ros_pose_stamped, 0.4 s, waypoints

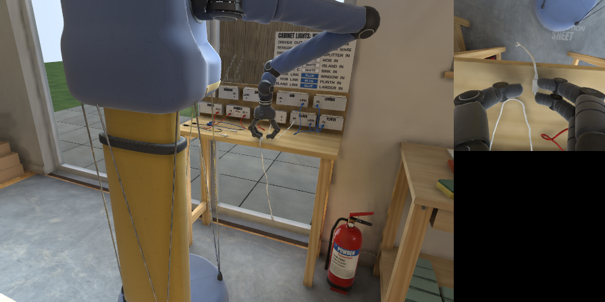R 481 -291 869, 10 0 -100, 3 100 0, 22, tips 0 -23 159, 15 22 160, -15 21 160. Camera -963 -661 1377, 86 34 -37, 38 -93 1
pose: {position: {x: 0.4808, y: -0.2914, z: 0.8687}, orientation: {x: 0.015, y: 0.999, z: 0.000, w: 0.048}}
gripper: {position: 0.0217}
thumb: {thumb_x: 0.0000, thumb_y: -0.0227, thumb_z: 0.1585}
index: {index_x: 0.0152, index_y: 0.0223, index_z: 0.1599}
middle: {middle_x: -0.0152, middle_y: 0.0209, middle_z: 0.1597}

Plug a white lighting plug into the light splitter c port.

pose: {position: {x: 0.4728, y: -0.2907, z: 0.8749}, orientation: {x: 0.015, y: 0.999, z: 0.000, w: 0.047}}
gripper: {position: 0.0207}
thumb: {thumb_x: 0.0000, thumb_y: -0.0225, thumb_z: 0.1584}
index: {index_x: 0.0152, index_y: 0.0212, index_z: 0.1602}
middle: {middle_x: -0.0152, middle_y: 0.0208, middle_z: 0.1599}
